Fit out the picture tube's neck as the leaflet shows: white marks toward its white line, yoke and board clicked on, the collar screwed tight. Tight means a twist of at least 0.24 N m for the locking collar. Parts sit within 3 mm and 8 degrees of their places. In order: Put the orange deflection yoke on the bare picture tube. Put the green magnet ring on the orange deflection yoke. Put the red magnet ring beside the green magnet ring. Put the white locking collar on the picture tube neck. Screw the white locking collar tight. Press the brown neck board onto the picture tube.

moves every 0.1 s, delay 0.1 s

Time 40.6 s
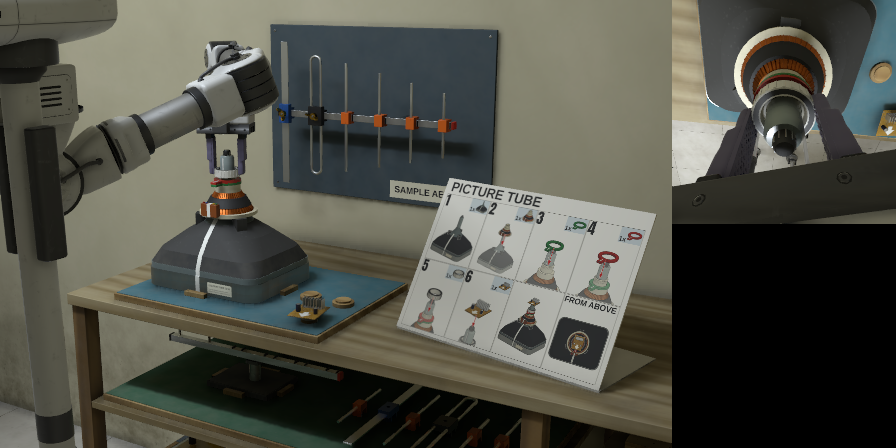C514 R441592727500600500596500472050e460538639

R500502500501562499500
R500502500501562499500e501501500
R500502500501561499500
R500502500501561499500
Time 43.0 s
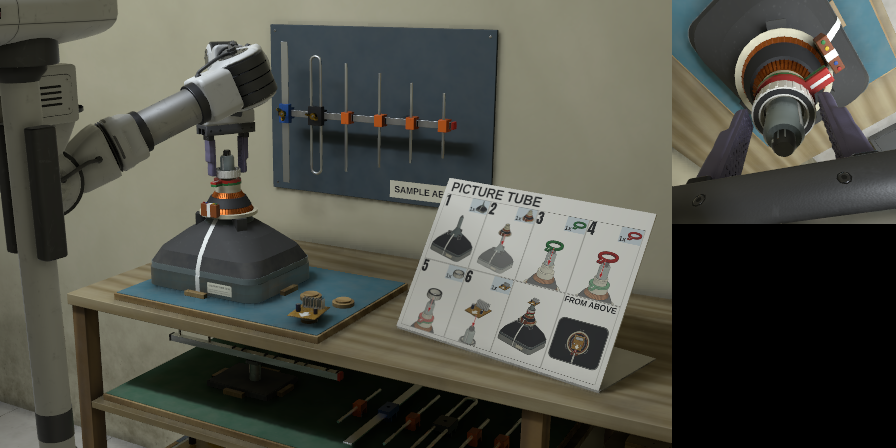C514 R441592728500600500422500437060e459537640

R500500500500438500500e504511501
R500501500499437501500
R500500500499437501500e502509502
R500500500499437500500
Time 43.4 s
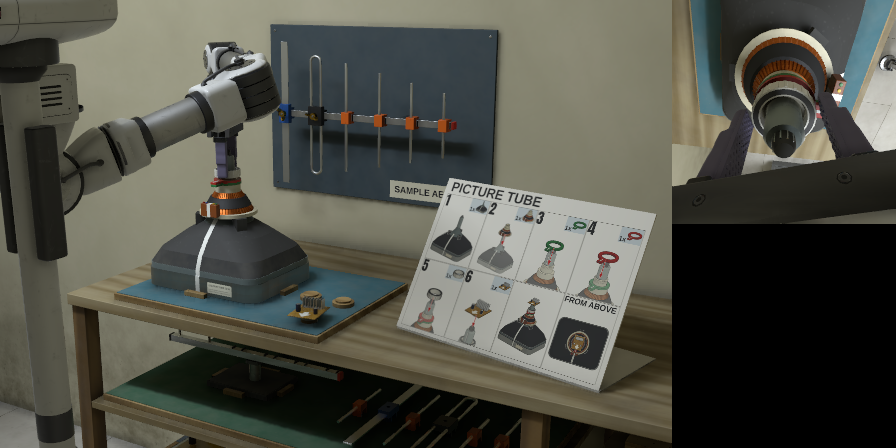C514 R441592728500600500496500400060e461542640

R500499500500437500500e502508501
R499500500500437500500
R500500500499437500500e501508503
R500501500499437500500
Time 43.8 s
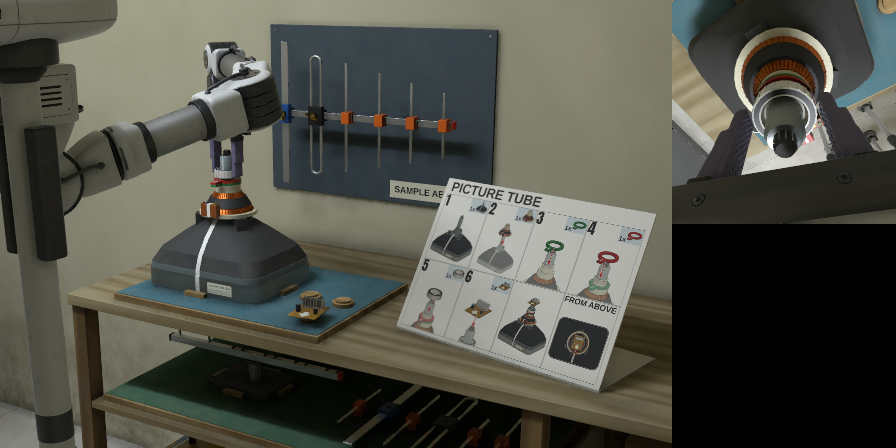C514 R441592727500600500575500434060e462546640

R500500500499437501500e501507502
R500501500499438501500
R500500500499438500500e500505502
R500500500500437500500
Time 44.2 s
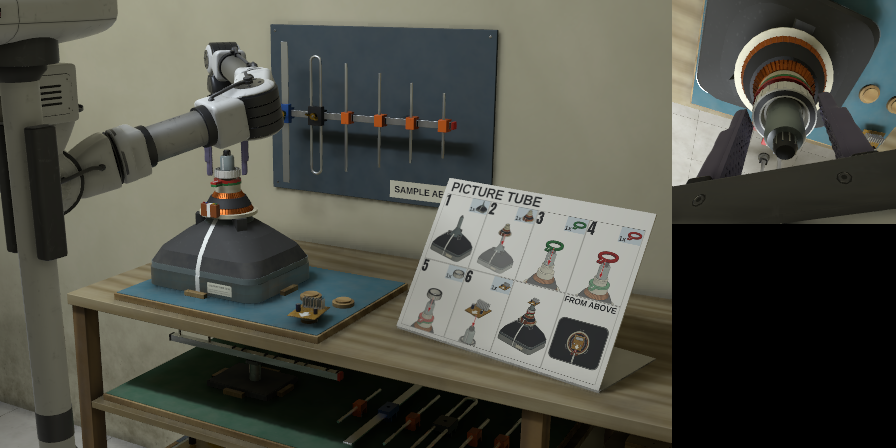C514 R441592727500600500599500517060e462549641

R500499500500437500500e501505500
R500500500499437500500
R500500500499437500500e500504501
R500501500499437501500
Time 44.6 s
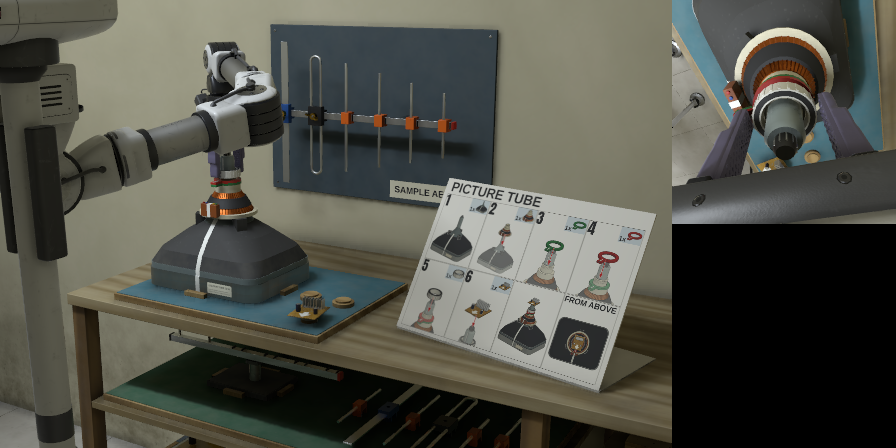C514 R441592727500600500549500587060e463552642

R500500500500437501500e500503502
R500500500500437500500
R500500500500439500479
R500500500499457500500e500502500
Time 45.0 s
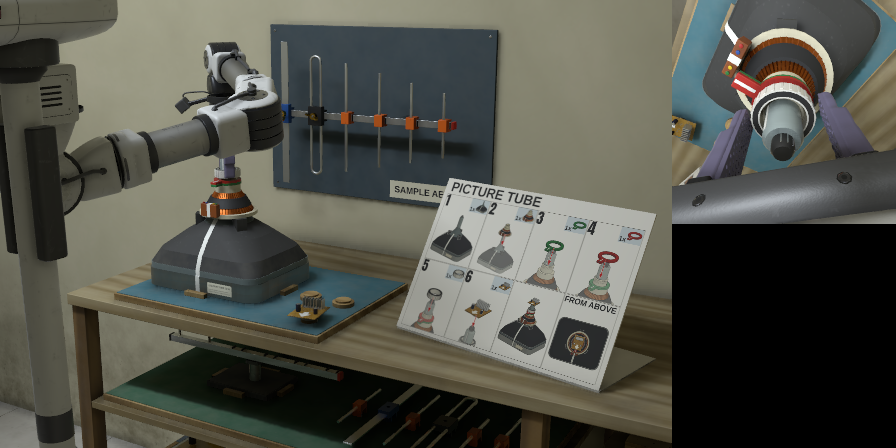C514 R441592727500600500463500593060e463554642

R500500501500481500500
R500500500500496500500
hold
hold
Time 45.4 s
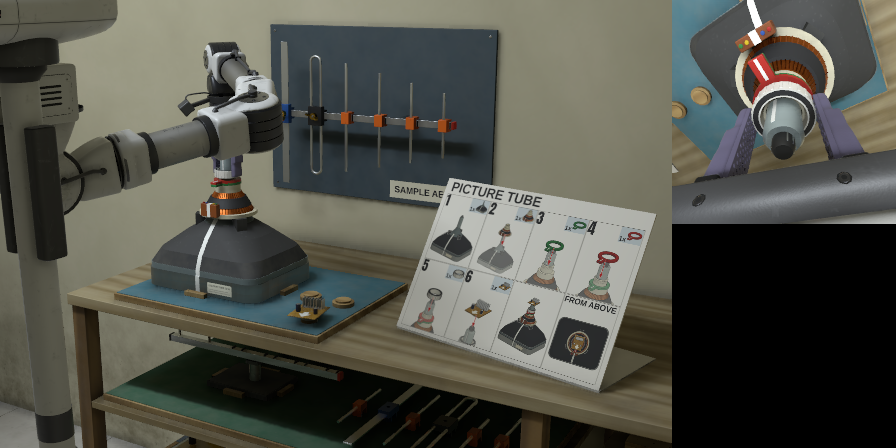C514 R441592727500600500431500572051e463554642

R499500501500502500500
R499500501500520500500
R499500500501544500500
R499500500501559500500e500496499
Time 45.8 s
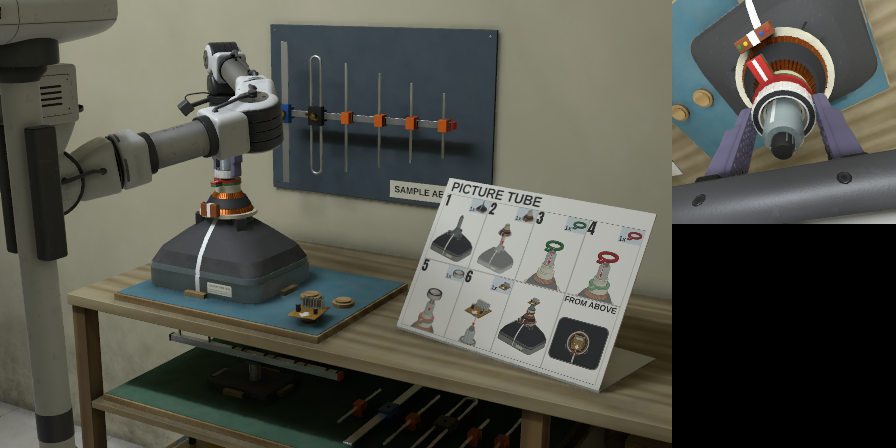C514 R441592727500600500438500579051e463554643

R499500500501563500500
R499500501501563499500e500494497
R499500501501563499500e500493497
R499500500501563499500
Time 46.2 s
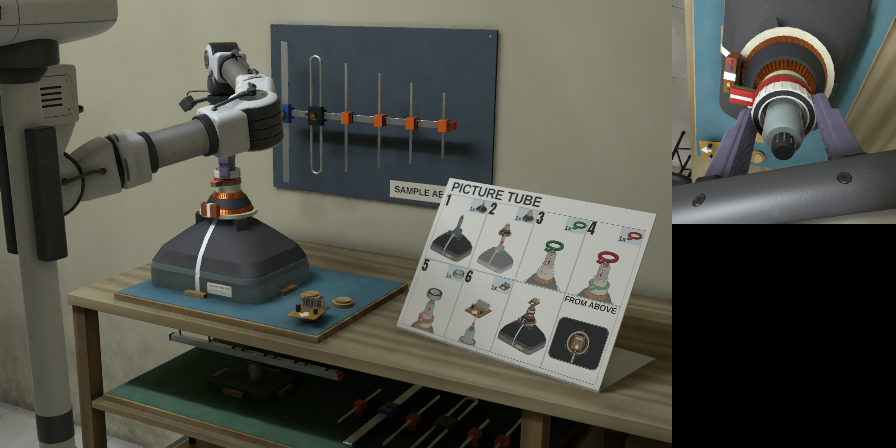C514 R441593727500600499518501598051e463553642

R499500500501564499500e500493497
R499500500502564499500
R499500500502563499500e500491497
R499500500501563498500
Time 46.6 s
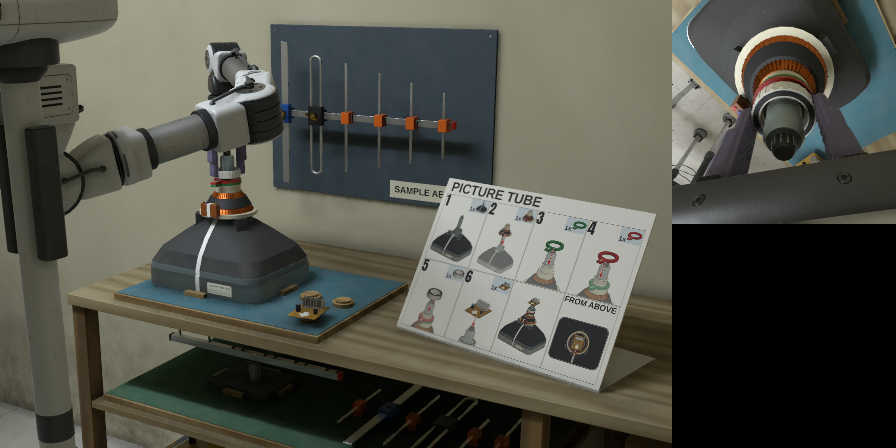C514 R441593727499600499588501547051e462550642

R499500500501563498500e499490498
R499500500501563498500
R499500500501563498500e498489499
R499500500500564498500
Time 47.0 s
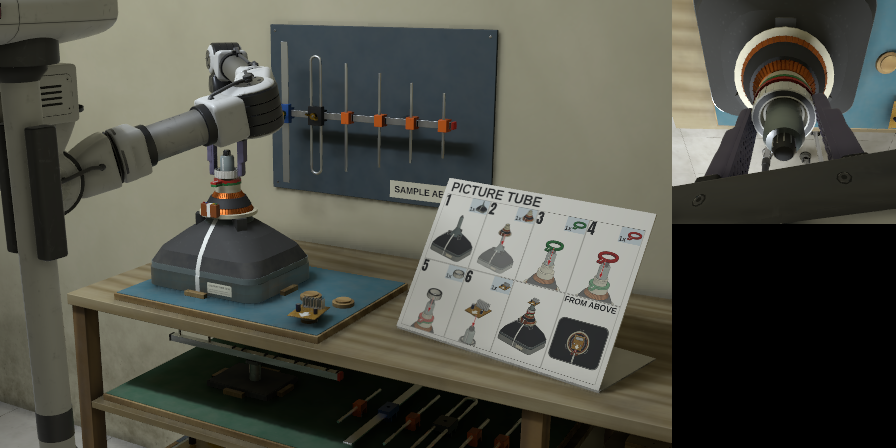C514 R441593727498600500592502462051e462548641

R499500500500564498500e496486500
R499500500499563498500
R499500500499563498500e495487500
R499500500499563499500
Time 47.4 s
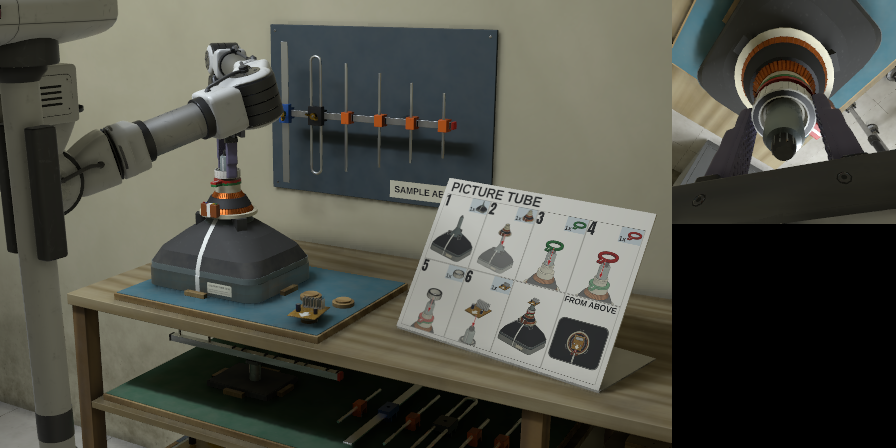C514 R441593727499600501528501404051e462544640

R499500500499563499500e495488501
R499500500499563499500
R499500500500562500500e495487500
R499500500500543500500
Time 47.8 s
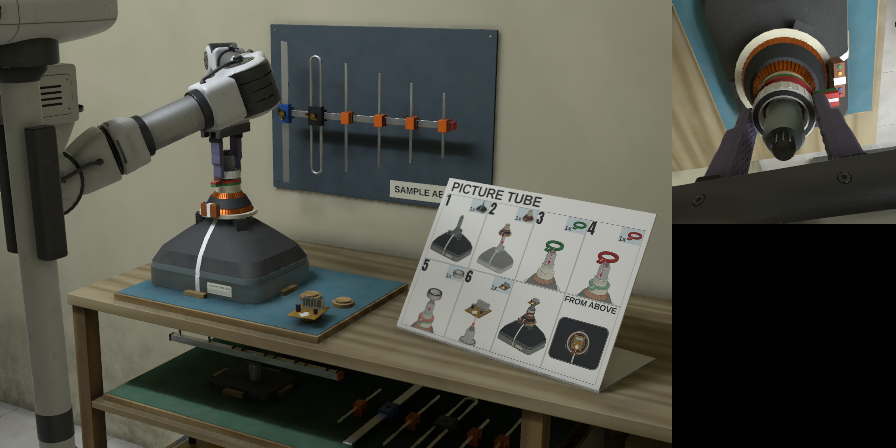C514 R441593727500600501443501418051e460539639

R500500500500519500500
hold
hold
R499500500500500500510
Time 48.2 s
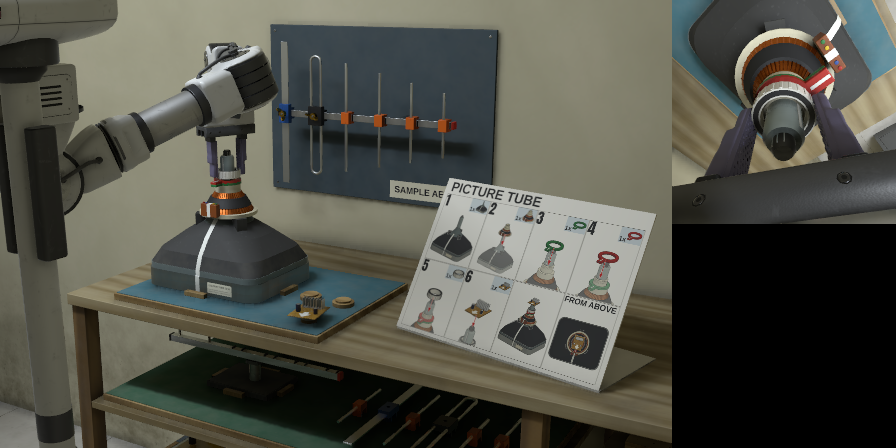C514 R441593727500600500416500445051e459537639

R499500500500500500509
hold
R500500500
R501500500500498500500
R501500500499480500500
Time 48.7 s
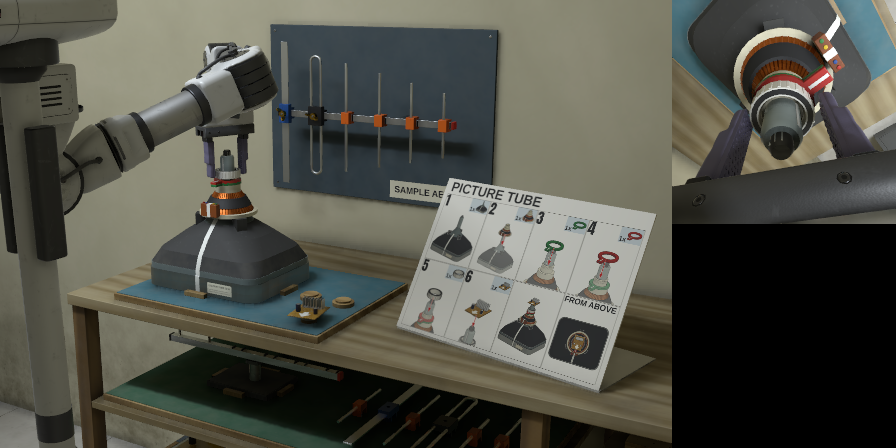C514 R440593728500600500416500445060e459537639

R500500500499457500500e502507501
R499500500500442501500
R500500500500438501500e504510501
R501500500499437500500
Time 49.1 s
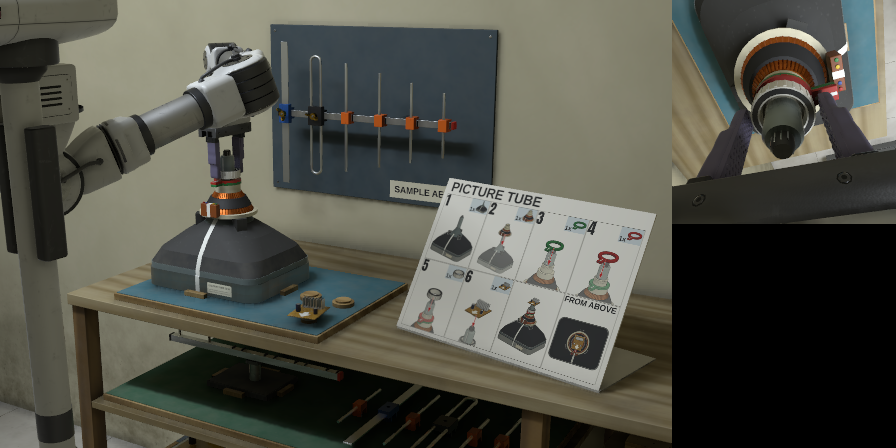C514 R440593728500600500453500412060e460540640

R500500501499437500500e502510501
R499500500499437500500
R500500500499437500500e502509501
R500500500499437501500
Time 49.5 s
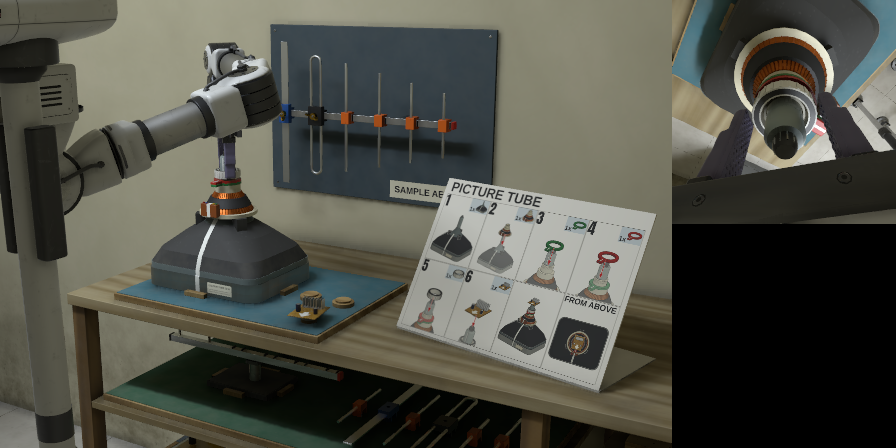C514 R441593728500600500539500408060e461544640

R500500500499437501500e501506501
R500501500500437501500
R500500500500437500500
R500500500500437500500e501507502
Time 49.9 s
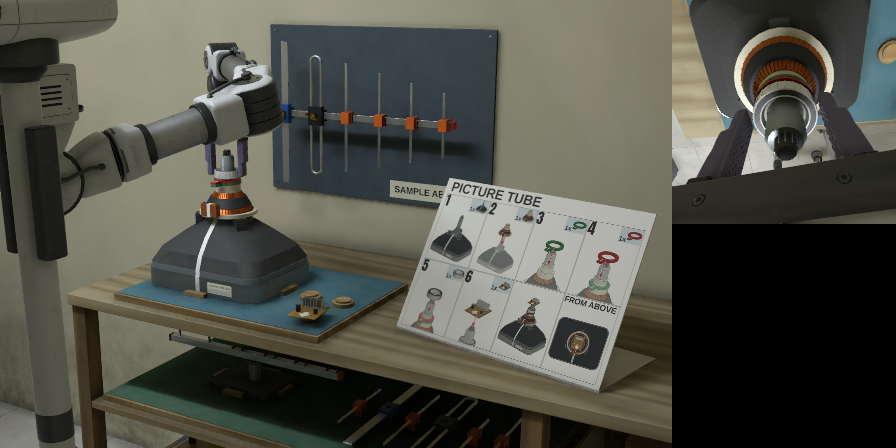C514 R441593728500600500596500473060e462548641

R499500500499437500500
R500500500499437500500e500505502
R500500500499437500500
R500500500500438500500e501505500
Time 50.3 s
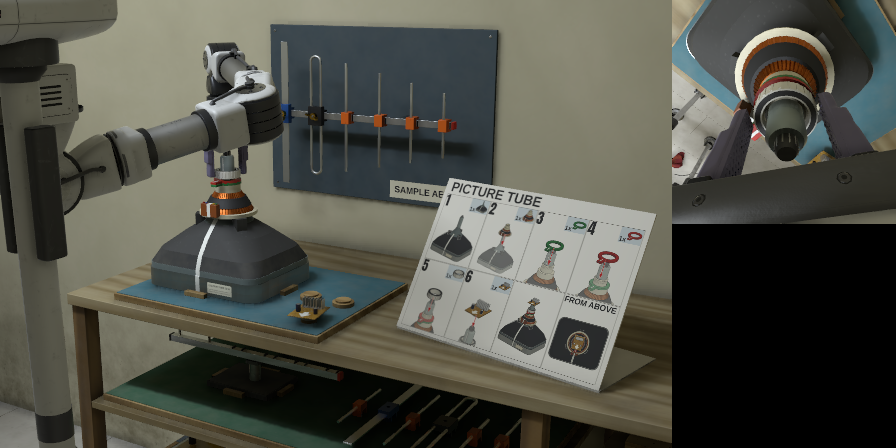C514 R440593727500600500582500558060e462551642

R500500500500438500500
R501500500499437500500e500504501
R500500500499437501500
R500500500499437501500e500504501
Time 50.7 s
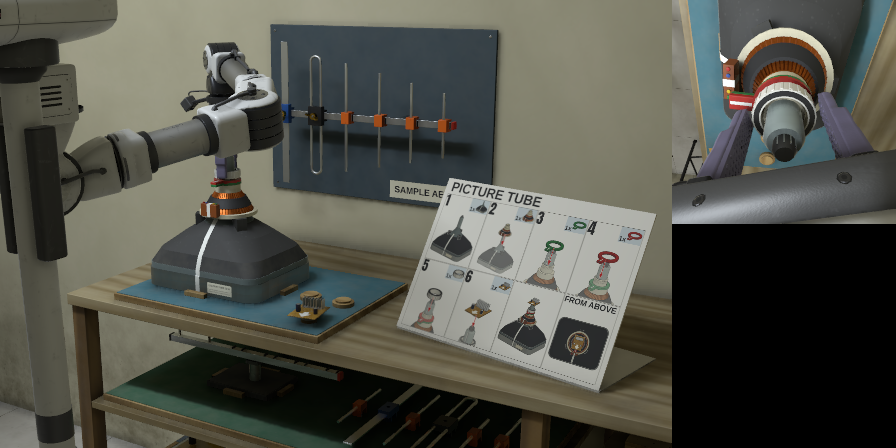C514 R441593727500600500507500600060e463553642

R500500500499437500500
R500500500500437500500e500499500
R499500500500439500479e500490497
R500500500500457500500
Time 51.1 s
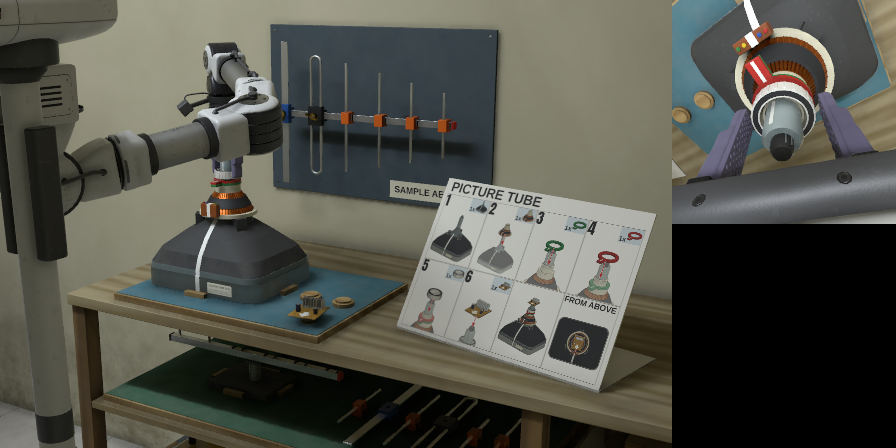C514 R441593727500600500427500568060e463555643

R500500500500481500500
hold
hold
hold
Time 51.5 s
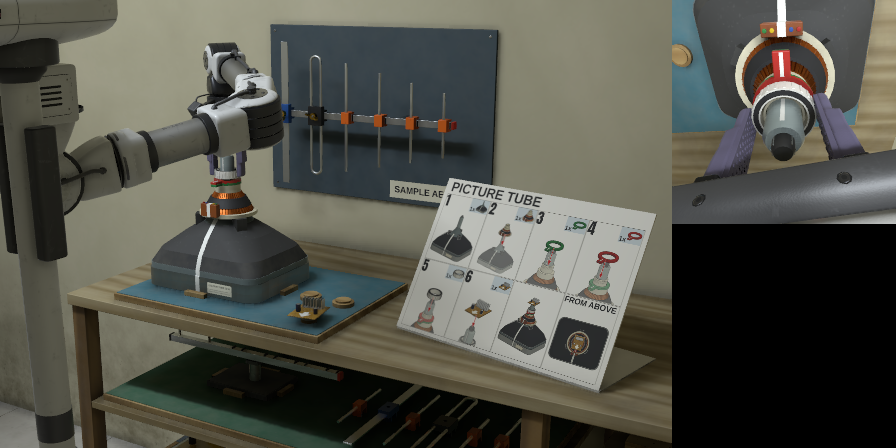C514 R441593727500600500407500536051e463553642

R499500501500501501500
R499500501500520500500e499496500
R499500501501544500500
R499500501501559500500e500494497
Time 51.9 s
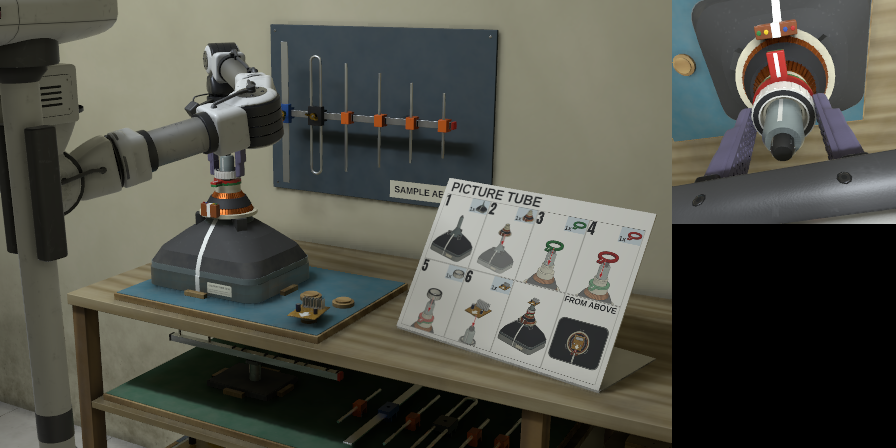C514 R441593727500600500414500552051e463552642

R499500500501563500500
R499500500501564500500e499491499
R499500501501564499500
R499500500501564499500e499491498
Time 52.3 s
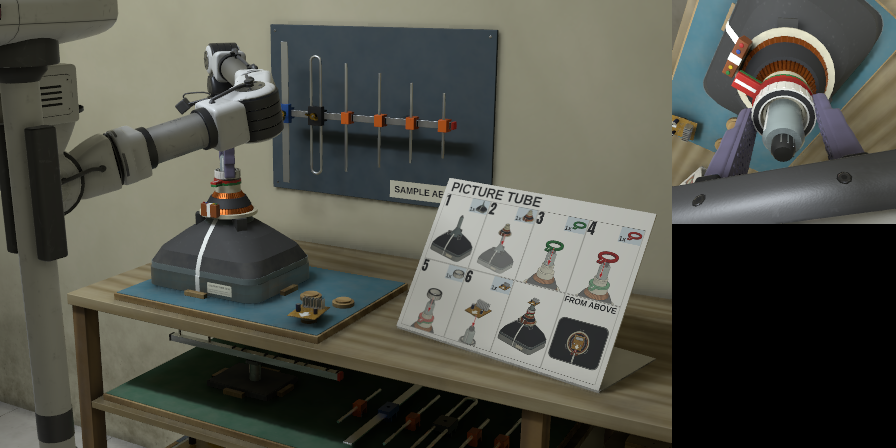C514 R441593727500600499485501599051e462550642

R499500500501563499500
R500500500501563499500e499490497
R500500500502563499500
R500500500502563499500e499489497
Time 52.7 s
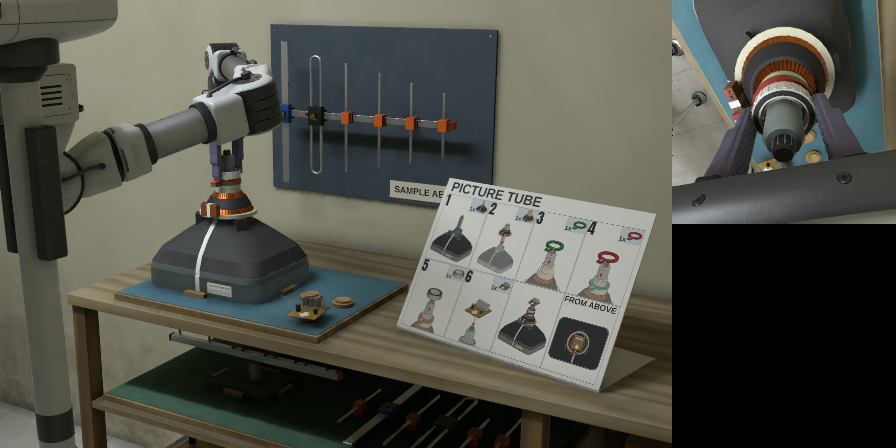C514 R441593727499600499567501574051e462547641

R500500500501563498500
R500500500501563498500e497487497
R500500500501563498500
R500500500501563497500e496486498
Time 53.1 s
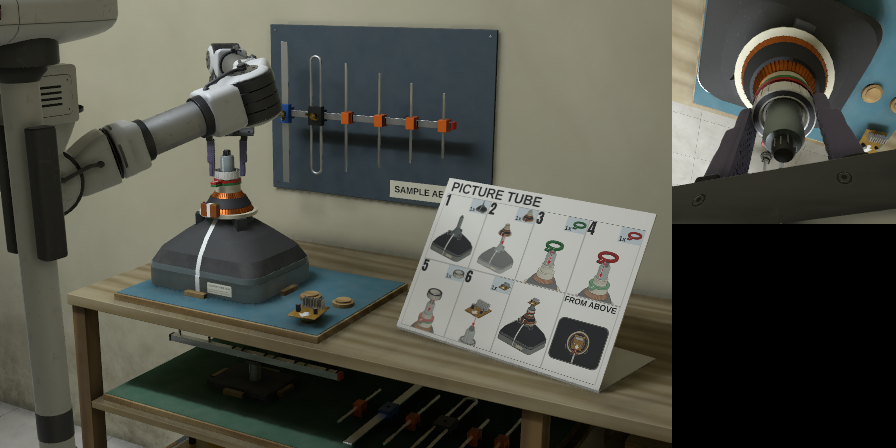C514 R441593728498600500600502494051e461543640

R500500500500563497500
R500500500500563498500
R500500500499563498500
R500500500499563498500
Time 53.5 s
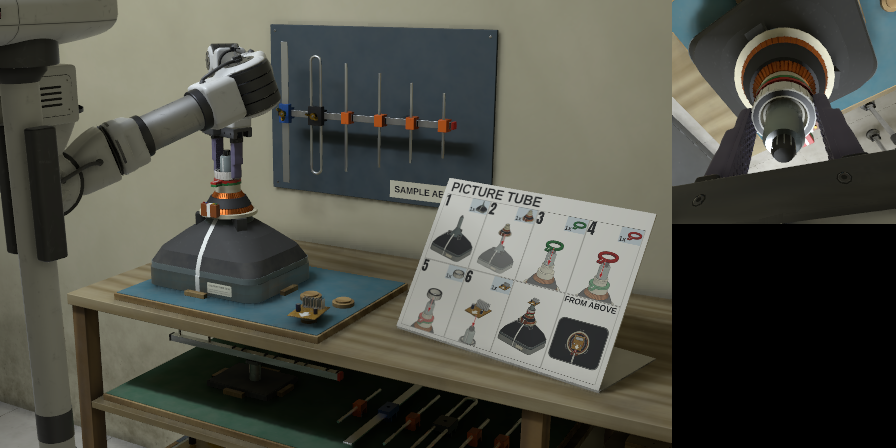C514 R441593728499600501558502419051e460540639

R499500500499563498500e498498502
R499500500499563499500e500503503
R499500500499563499500
R499500500499563500500e496493501
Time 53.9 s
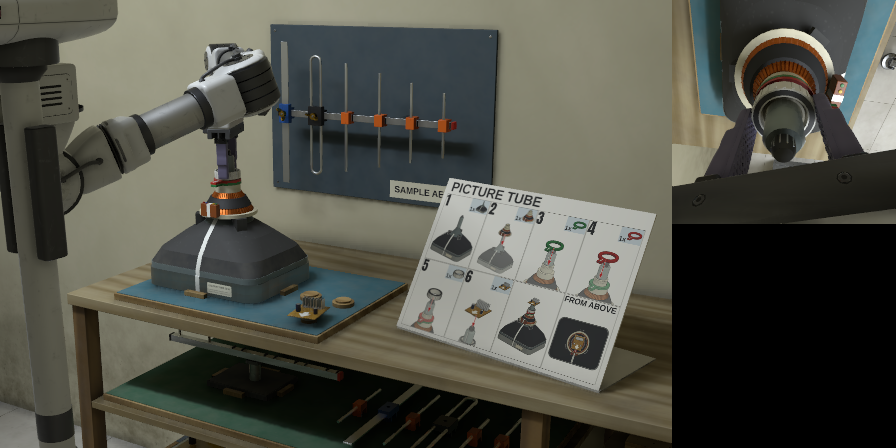C514 R441593727500600501473501404051e460539639

R500500500500561500500
R500500500500543500500
R500500500500520500500
hold
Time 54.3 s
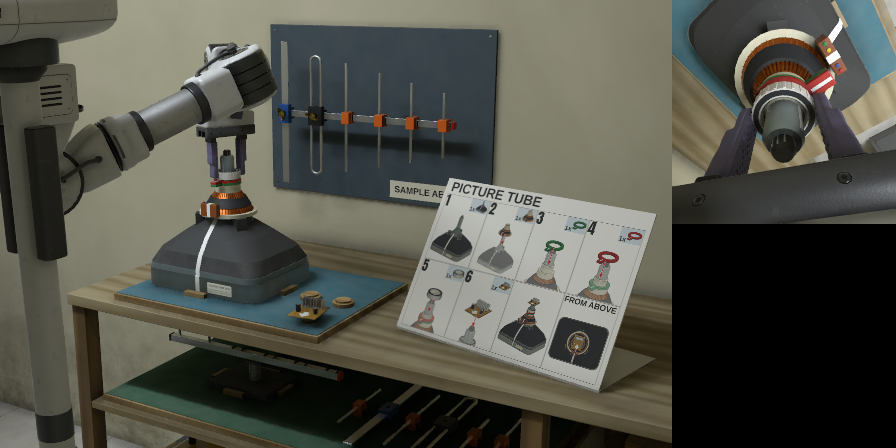C514 R441593727500600500417500444051e459536639

hold
R499500500500499500510
R500500500500499500508
hold
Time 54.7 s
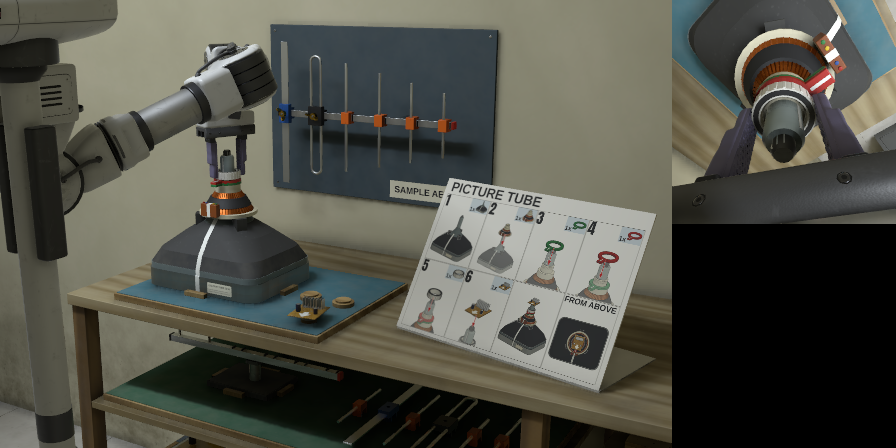C514 R441593727500600500416500445051e459536639

hold
hold
hold
R500500500500499500500
R500500500500482500500e500500501
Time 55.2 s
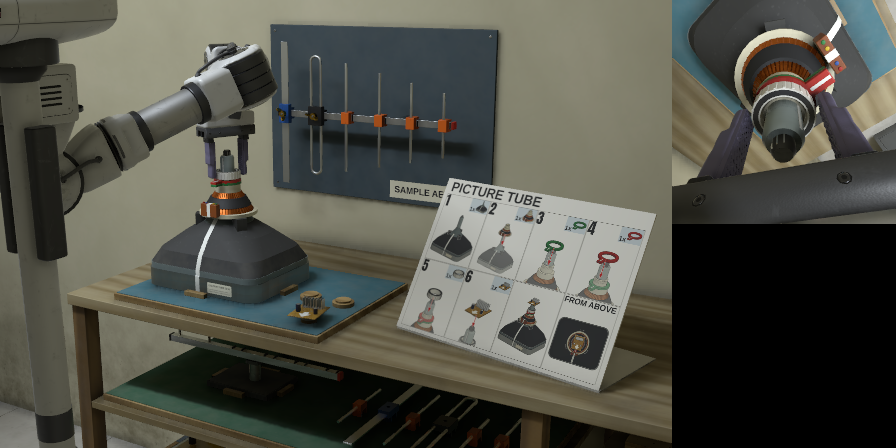C514 R441593727500600500417500445059e459536639

R500500500499459500500
R500500500499445500500e503510502
R500500500499442501500
R500500500500442501500e503509502
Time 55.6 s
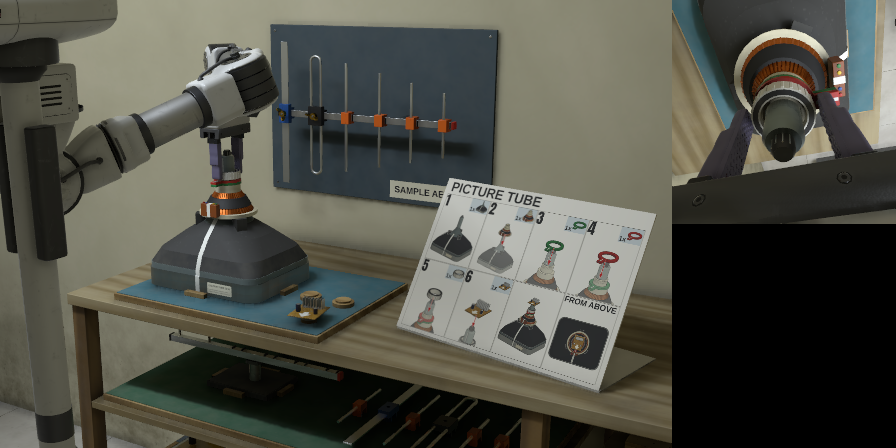C514 R441593727500600500460500408059e460538640

R500500500500441500500
R499500500500441500500
R500500500499441500500e502510502
R500500500499441500500
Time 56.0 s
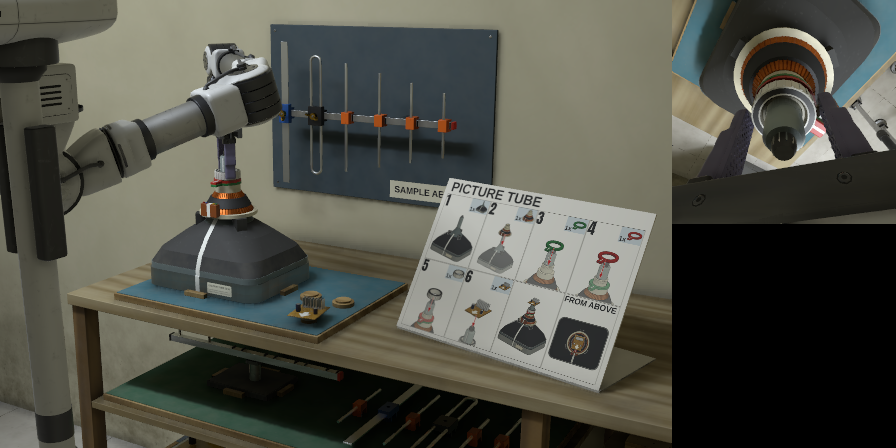C514 R440593727500600500541500409059e461543640

R500500500499441500500e501507502
R500500500499442501500
R500500501499442500500e501507501
R500500500500441500500
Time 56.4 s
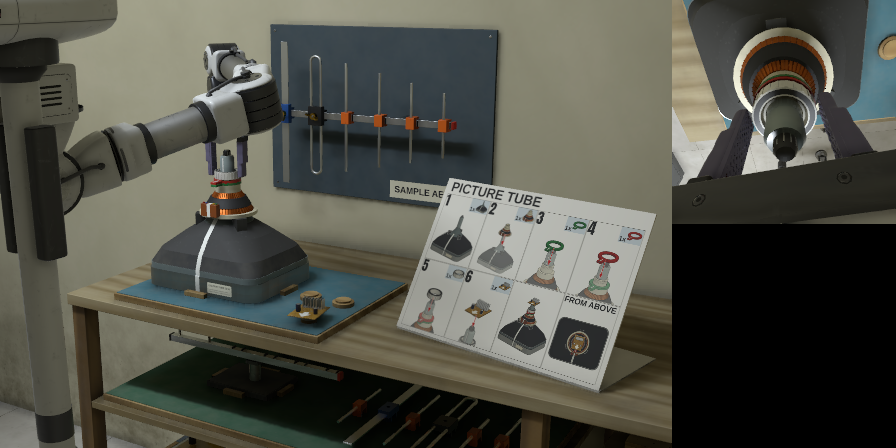C514 R441593727500600500595500468059e462546641

R500500500500441500500e501506501
R500501500499441501500
R499500500499441500500e500505502
R500500500499442500500
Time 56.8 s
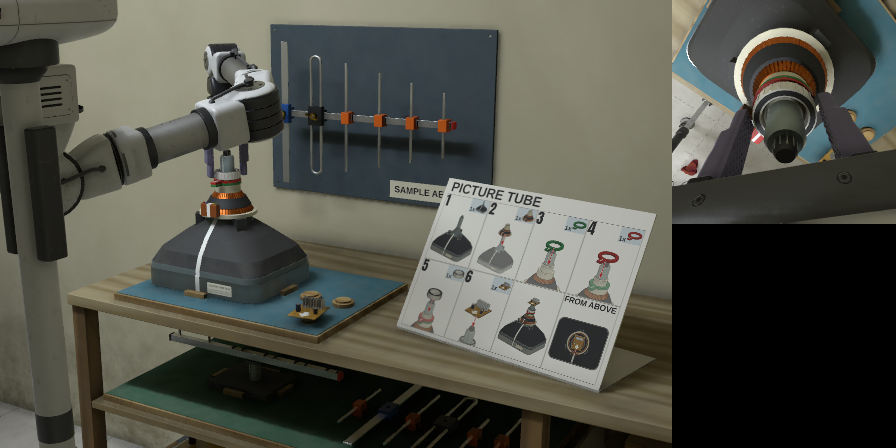C514 R440593728499600500587500549059e462550641

R501500500500442500500e501504500
R500500500499441501500
R500500500499441500500
R500500500500441500500e501505500
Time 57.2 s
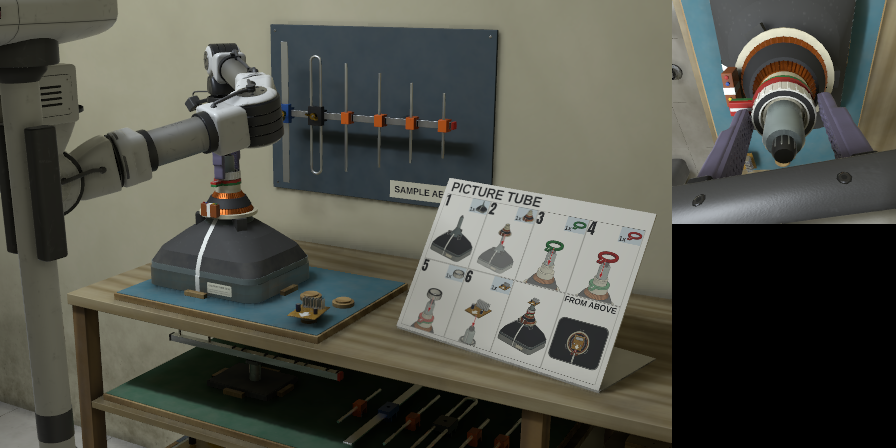C514 R441593727500600500522500597059e463552642

R500500500500441500500
R500499500499442500500e500502500
R499500500499442500500
R500500500499441501500e500504501
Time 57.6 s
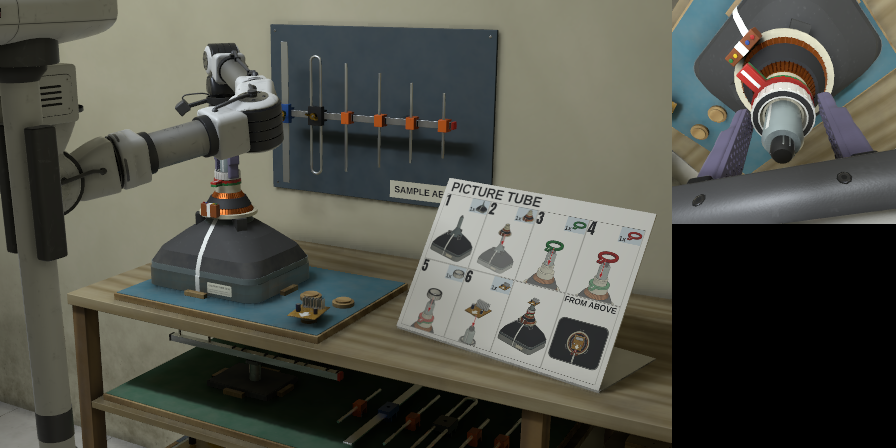C514 R441593727500600500443500582059e463554642

R500501500499442501479
R500500500500460500500
R500500500500482500500
hold
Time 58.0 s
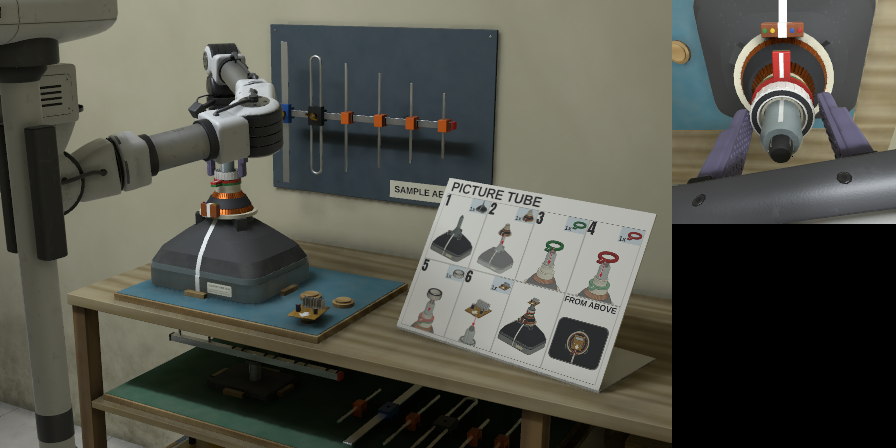C514 R441593727500600500405500530059e463556643

hold
hold
R499500501500502500500
R499500501501520500500e500496499
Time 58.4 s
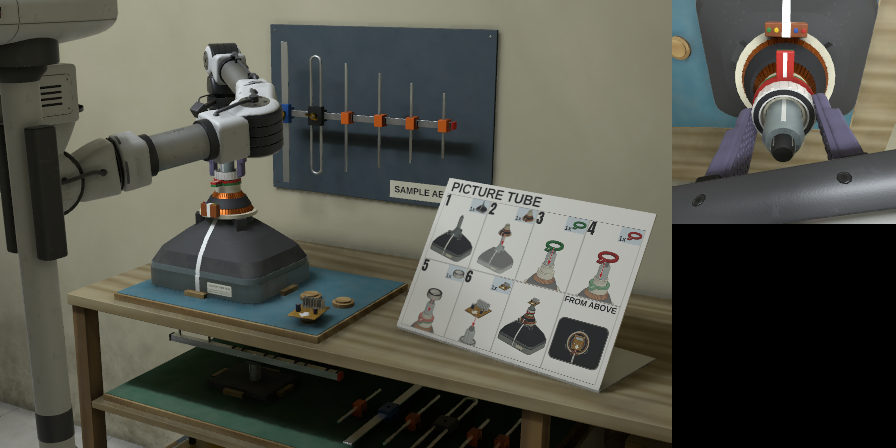C514 R441593727500600500404500529050e463556643

R499500501501543500500
R499500501501558500500e500494498
R499500501501562500500
R499500501501563499500e500494498
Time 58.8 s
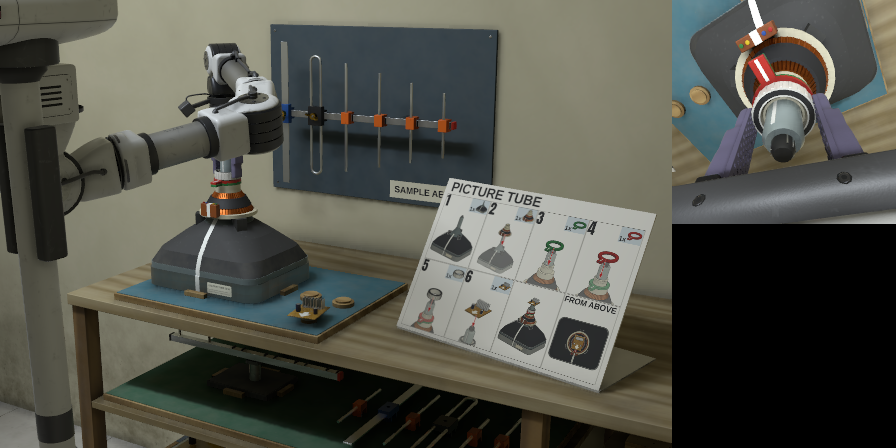C514 R441593727500600499438500578050e463555643

R499500501501562499500
R499500500501562499500e500494498
R499500500501562500500
R499500500502563499500e500493498
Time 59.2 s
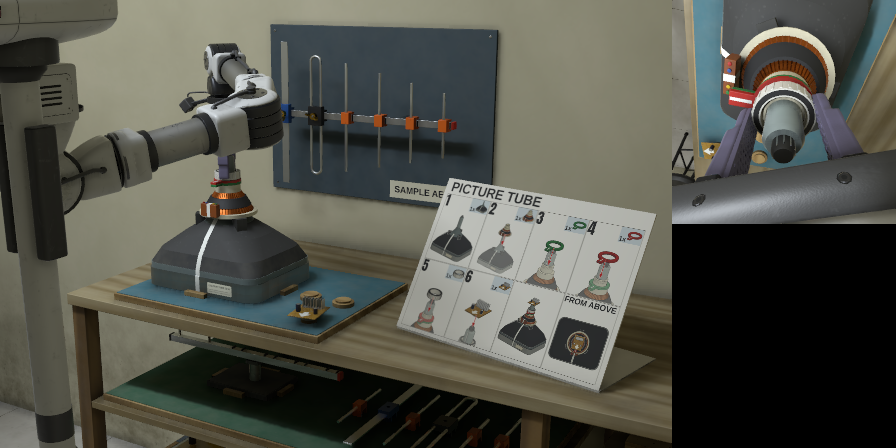C514 R441593727500600499521501598050e462553642

R499500500502563499500
R499500500502563499500e500490497
R499500500501562499500
R499500500501562498500e499490498
